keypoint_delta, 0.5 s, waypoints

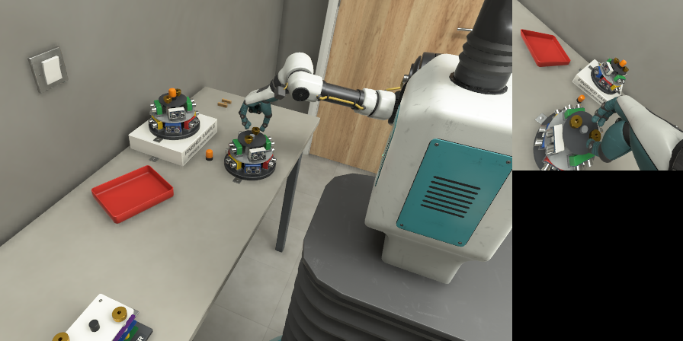R 42 595 959, 1 100 0, -94 0 34, 30, tips 15 24 124, 24 69 126, 7 70 125, -10 40 66, -21 39 59. Base. Camera 737, 5 63 78, 100 -7 0

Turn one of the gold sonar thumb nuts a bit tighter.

R507508515504501515489500483t500500500i500500500m500500500r500500499l500500500 B500500500
